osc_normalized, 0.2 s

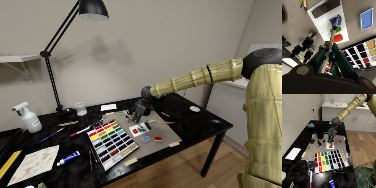R 707 -184 90, 18 29 -94, -86 51 0, 10. Base. Camera 138 -30 561, 86 -29 -42, -32 -95 0

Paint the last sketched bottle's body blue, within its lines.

[-0.017, 0.033, -0.011, 0.000, 0.000, 0.000, 1.00, 0.000, 0.000, 0.000]
